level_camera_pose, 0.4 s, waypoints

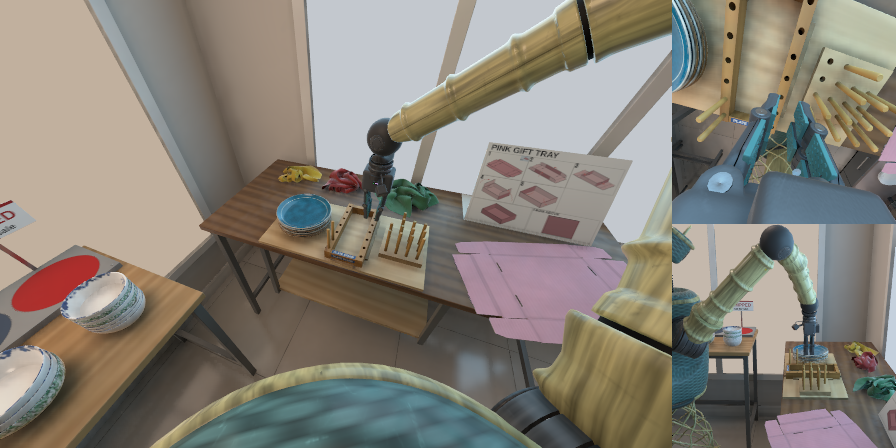R 116 447 539, -1 100 1, 94 1 -34, 22. Base. Head -11 43. Camera 611, 0 68 73, 100 0 0
R529612385499600501594501466022 B500500500 E500500

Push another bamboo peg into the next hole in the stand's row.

R546613384500600501594500466022
